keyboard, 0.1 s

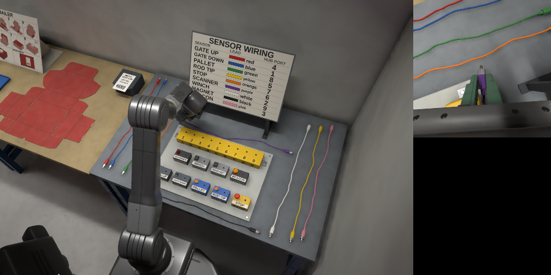R -200 1208 904, -41 85 33, 63 0 78, 13. Base. Camera 2116, -5 84 54, 100 6 0

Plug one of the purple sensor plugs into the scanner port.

> d4 r13 s23 k6 q5 l8 x13
